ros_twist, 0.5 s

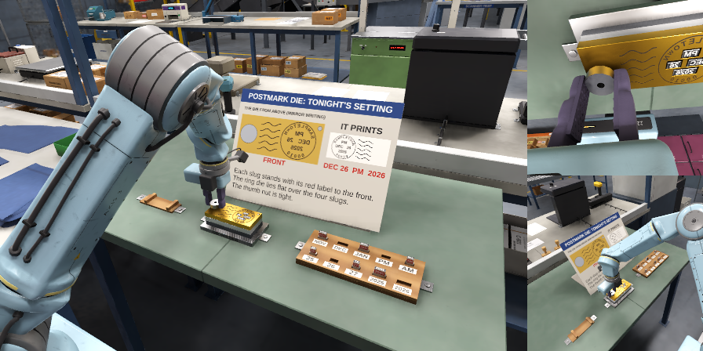R 530 -17 67, 0 0 -100, 7 -100 0, 25. Base. Camera -10 -473 542, 74 45 -51, 49 -87 -6

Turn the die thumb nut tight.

twist: {linear: {x: -0.003, y: 0.001, z: 0.000}, angular: {x: 0.00, y: 0.00, z: -0.15}}
gripper: {position: 0.015}
cmd_vel: {linear: {x: 0.000, y: 0.000}, angular: {z: 0.000}}
